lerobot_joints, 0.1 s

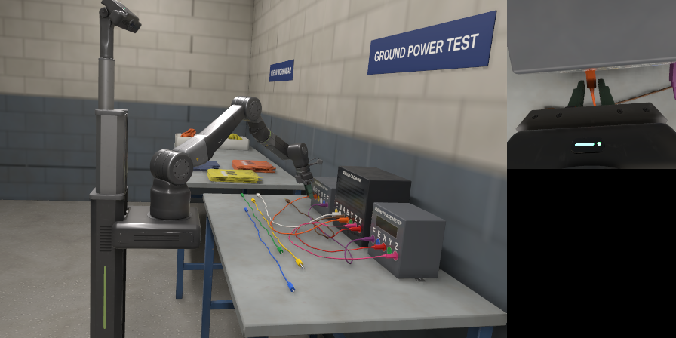R joints -38 66 51 -16 48 45, 716 370 913, 35 1 -94, 2 -100 0, 26. Torso joints 512. Base. Camera 84 -1546 1370, 18 97 -17, 98 -17 7
{"j1.pos": -37.6, "j2.pos": 65.9, "j3.pos": 50.6, "j4.pos": -16.0, "j5.pos": 47.8, "j6.pos": 45.5, "grip.pos": 23, "t1.pos": 511.9, "forward.pos": 0.0, "left.pos": 0.0, "turn_left.pos": 0.0}

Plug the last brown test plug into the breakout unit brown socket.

{"j1.pos": -38.0, "j2.pos": 63.7, "j3.pos": 52.4, "j4.pos": -15.9, "j5.pos": 48.2, "j6.pos": 45.1, "grip.pos": 23, "t1.pos": 512.0, "forward.pos": 0.0, "left.pos": 0.0, "turn_left.pos": 0.0}
